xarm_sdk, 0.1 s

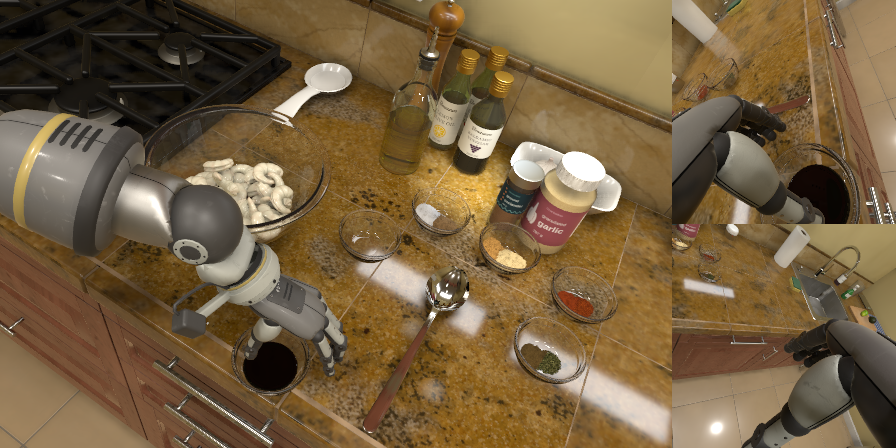R 361 57 1335, 0 0 -100, 100 0 0, 81, tips 13 -10 103, 18 89 104, 3 90 105, -11 90 102, -24 88 86. L 509 381 965, -2 -7 -100, -94 35 0, 77, tips 12 5 104, 18 -85 105, 3 -84 106, -11 -85 103, -23 -84 88. Camera 419 105 1522, 25 62 -74, 96 -24 13
right.set_servo_cartesian([360.8, 57.4, 1334.9, -180.0, 0.0, 90.0])
right.set_gripper_position(850)
right.move_thumb(12.5, -10.3, 103.3)
right.move_index(17.8, 89.0, 104.3)
right.move_middle(3.3, 89.6, 105.3)
right.move_ring(-10.6, 89.9, 102.2)
right.move_little(-23.7, 87.8, 85.8)
left.set_servo_cartesian([509.0, 381.2, 964.9, -179.7, -4.3, -110.2])
left.set_gripper_position(815)
left.move_thumb(12.4, 5.4, 104.4)
left.move_index(18.2, -84.6, 105.5)
left.move_middle(3.1, -84.4, 105.7)
left.move_ring(-10.7, -84.8, 102.6)
left.move_little(-23.0, -83.8, 88.0)

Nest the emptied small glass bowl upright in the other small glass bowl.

right.set_servo_cartesian([360.9, 57.3, 1334.9, -180.0, 0.0, 90.0])
left.set_servo_cartesian([507.1, 381.3, 974.0, -179.7, -4.4, -110.2])
left.set_gripper_position(850)
left.move_thumb(12.3, 15.9, 100.8)
left.move_index(18.2, -94.8, 101.4)
left.move_middle(3.2, -95.4, 102.6)
left.move_ring(-10.8, -95.6, 99.1)
left.move_little(-23.1, -90.8, 83.5)
